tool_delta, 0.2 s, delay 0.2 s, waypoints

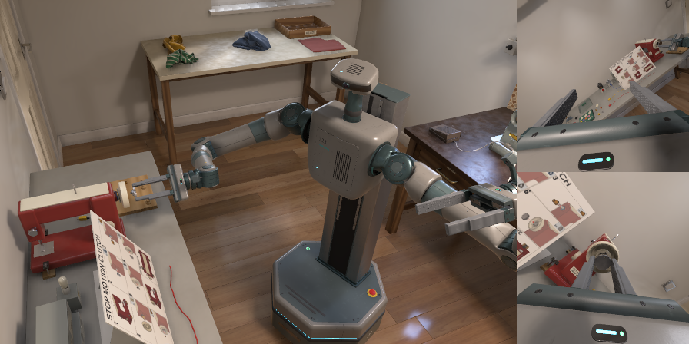R -392 944 1159, -92 0 -38, -28 -68 68, 39. L 413 636 712, -96 22 -18, -8 40 91, 128. Base. Camera 1149, 2 59 81, 100 -3 0

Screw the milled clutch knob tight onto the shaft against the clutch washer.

R500500520501500500490 L500500500500500500500 B500500500
